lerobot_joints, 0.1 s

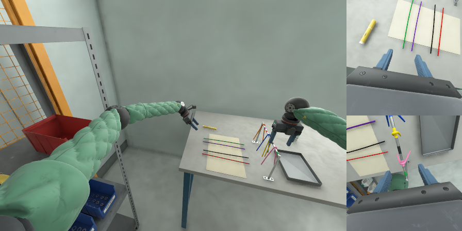R joints 74 38 -70 83 -104 98 34, 911 -241 227, 0 0 -100, 15 -99 0, 72. L joints 80 32 -96 51 -46 59 -79, 1050 241 114, 13 -67 -73, -98 -17 -2, 60. Torso joints 786. Head 24 29. Camera 152 37 721, 79 35 -49, 41 -91 0
{"right_j1.pos": 74.4, "right_j2.pos": 37.9, "right_j3.pos": -69.6, "right_j4.pos": 83.5, "right_j5.pos": -104.0, "right_j6.pos": 98.2, "right_j7.pos": 33.8, "right_grip.pos": 66, "left_j1.pos": 80.2, "left_j2.pos": 32.3, "left_j3.pos": -96.2, "left_j4.pos": 50.7, "left_j5.pos": -45.8, "left_j6.pos": 59.1, "left_j7.pos": -79.4, "left_grip.pos": 54, "t1.pos": 786.4, "pan.pos": 23.9, "tilt.pos": 28.9}

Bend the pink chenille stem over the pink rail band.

{"right_j1.pos": 76.2, "right_j2.pos": 39.1, "right_j3.pos": -68.6, "right_j4.pos": 85.2, "right_j5.pos": -102.1, "right_j6.pos": 101.2, "right_j7.pos": 34.5, "right_grip.pos": 76, "left_j1.pos": 80.2, "left_j2.pos": 32.3, "left_j3.pos": -96.2, "left_j4.pos": 50.6, "left_j5.pos": -45.8, "left_j6.pos": 59.1, "left_j7.pos": -79.4, "left_grip.pos": 54, "t1.pos": 786.3, "pan.pos": 23.9, "tilt.pos": 28.9}
